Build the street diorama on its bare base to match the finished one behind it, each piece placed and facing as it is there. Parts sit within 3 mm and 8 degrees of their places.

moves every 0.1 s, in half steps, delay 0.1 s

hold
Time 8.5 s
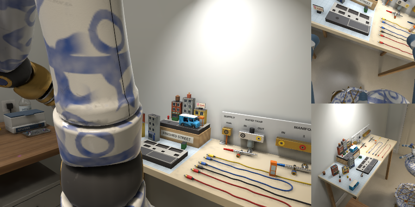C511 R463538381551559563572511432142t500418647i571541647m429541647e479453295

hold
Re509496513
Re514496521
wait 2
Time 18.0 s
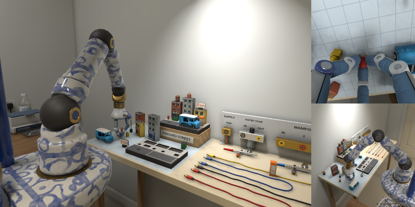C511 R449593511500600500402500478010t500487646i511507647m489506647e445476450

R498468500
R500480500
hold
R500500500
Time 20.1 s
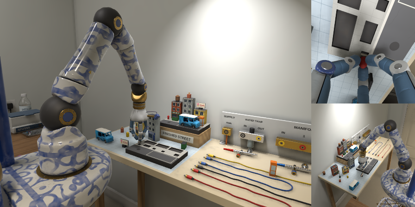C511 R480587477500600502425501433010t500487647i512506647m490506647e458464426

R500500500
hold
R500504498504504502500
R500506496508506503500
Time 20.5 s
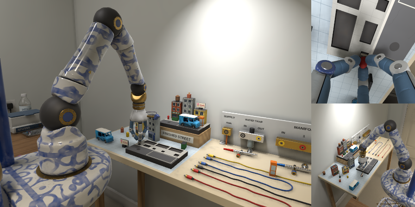C511 R479587477500600502425501434010t500487647i512506647m490506647e458464426

R500506496
R500506500i496497498
R500508502
R500508500
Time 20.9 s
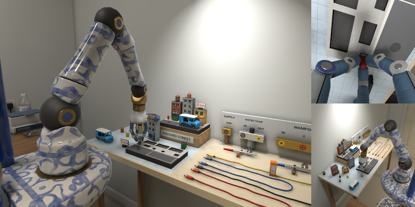C511 R479589477499600505424503435010t500487647i512506647m490506647e459464426

R500504498500502500500
R500502500
hold
hold
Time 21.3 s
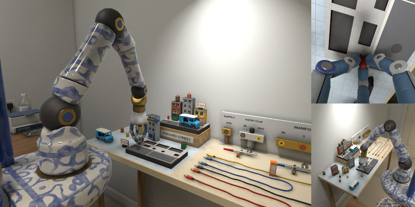C511 R479590477499600505423502436010t500487647i512506647m490506647e460464426

hold
R500502500
R500504500t500503499i497498499m503498498
Rt500501500i499499500m501499500
Rt500499500i501500500m499500500
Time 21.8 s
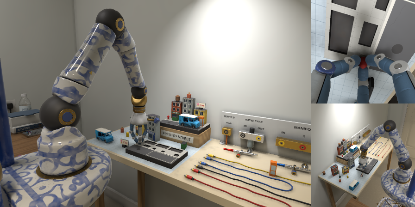C511 R479591477499600505423503436010t500487647i512506647m490506647e460465427

Rt500499500i501501500m499501500
Rt500498500i502501500m498501500
Rt500497500i502501500m498501500
Rt500496500i504502500m495503500
hold
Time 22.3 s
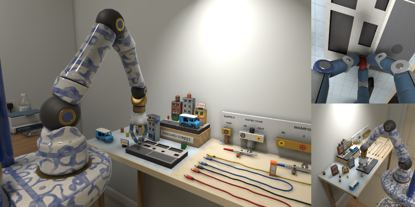C511 R479591477499600505423502436016t500483647i514508647m487507647e460465427

Ri502501500
hold
hold
hold
R500478500t500497500i502502500m498501500e485490491
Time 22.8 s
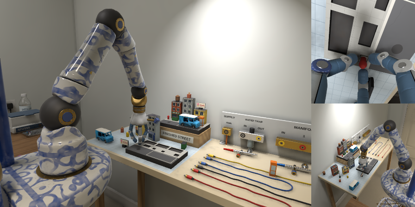C511 R479591477499600505423502436022t500481647i517509647m483510647e460465427

R498458500500502500500
R496450504500512500500
R495454511498524500500
R490460521498532500500
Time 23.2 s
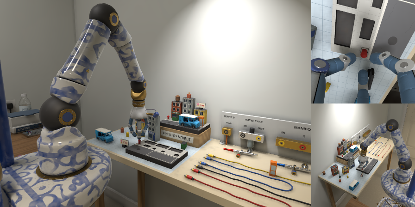C511 R479582478499600505419503441027t500478647i518511647m482511647e456462423

R485468528498534500500
R483476534498536500500
R482480538498536500500
R482486540498534500500
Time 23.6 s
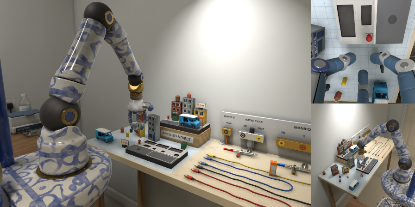C511 R476576484501600504407502465027t500478647i519511647m481511647e451460424

R480488540500534500500
R480492540500534502500
R480494540498534502500
R480498542498536500500
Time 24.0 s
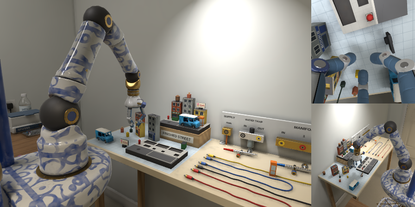C511 R471573493501600502401501490027t500478647i519511647m481511647e449462429

R478500542500536500500
R480502540500534500500
R480504540500534502500
R480506542500534502500
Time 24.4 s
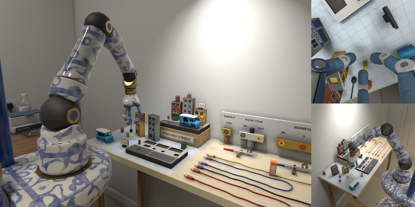C511 R467574502501600501401501517027t500478647i519511647m481511647e447465436

R480510540500534500500
R480514538498536500500
R480518538500536502500
R484524536500534502500
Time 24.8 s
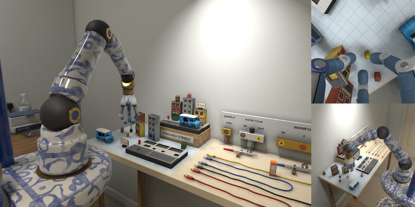C511 R462576511501600499410501543027t500478647i519511647m481511647e445470443

R487530529500534502500
R488532521500532502500
R493530511500526500500
R498518504500514500500
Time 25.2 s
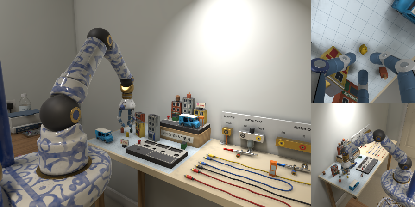C511 R460583517500600499423500564027t500478647i519511647m481511647e443475450

R500506502
hold
R500500500502500500500
R500500500
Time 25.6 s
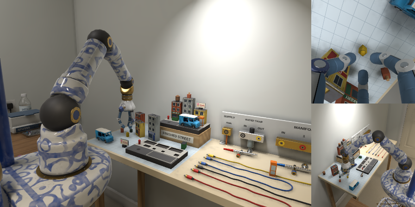C511 R460584517500600499426500567027t500478647i519511647m481511647e443477452

hold
R500502498
R500518498
R500536498e496516517
R502544500500498500500
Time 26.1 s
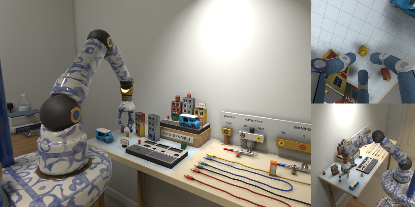C511 R460586517500600500426500567027t500478647i519511647m481511647e443477452

R502542500
R500530498
R498516498
hold
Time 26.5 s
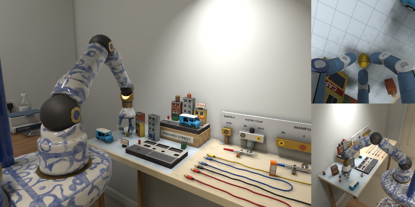C511 R460595517500600499425500566027t500478647i519511647m481511647e443481456

hold
Rt500504500i497498500m503498500
Rt500506500i495497500m505497500
Rt500506499i495497499m505497499
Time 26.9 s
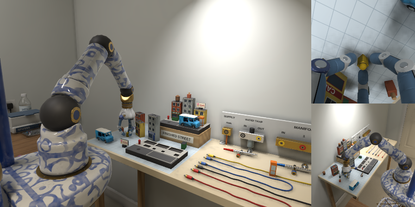C511 R460595517500600500425500566024t500480647i517510647m483510647e443481456

Rt500506499i494497499m506497499
Rt500502499i497498499m503498499
Rt500503499i496497498m504498498
R500496500
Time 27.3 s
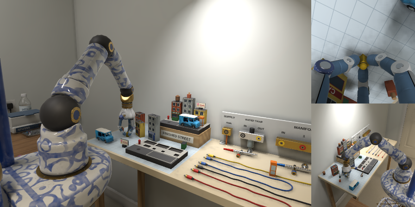C511 R460595517500600500425500566014t500485647i513508647m487508647e443481456

R500484500i496498498
R500472500
R502466500
R502468500
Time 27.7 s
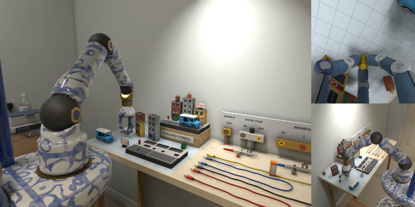C511 R460591517500600500425500566014t500485647i513507646m487507646e443480455

R500480500
hold
hold
hold
R509468489496496500500
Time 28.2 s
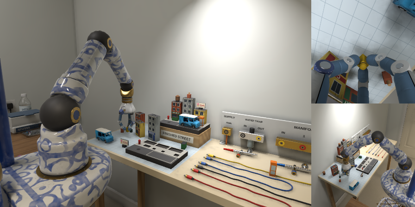C511 R460588517500600500425500566014t500485647i513507646m487507646e443478453

R520440476494492501500
R537440452492490501500
R555458430490488501500
R564474419488486501500
